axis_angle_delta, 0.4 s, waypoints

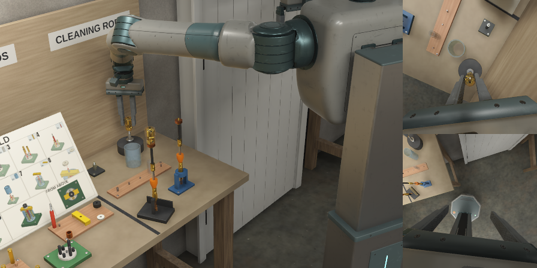R 362 -28 456, 0 0 -100, 0 -100 0, 128. L 710 457 122, 0 0 -100, 50 87 0, 30. Base. Camera -1003 885 1032, 81 -34 -48, -40 -92 -2

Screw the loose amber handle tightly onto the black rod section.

right position: 0.0 0.0 0.0
left position: -11.4 -3.5 9.5; rotation: 0.00 -0.01 -1.00 20.5; gripper: 0.0
base: 0.0 0.0 0.0
